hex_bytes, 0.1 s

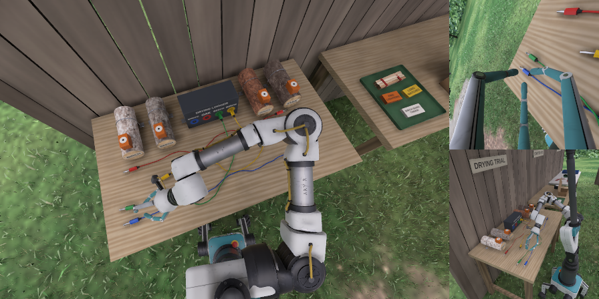R -313 738 37, -75 64 -17, 62 76 19, 31, tips 0 -22 199, 20 11 199, -19 11 199. Base. Camera 848, 0 93 36, 100 0 0

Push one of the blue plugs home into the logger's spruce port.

7CE87286F7F77B87D9D16800800800800800800800800800800800800
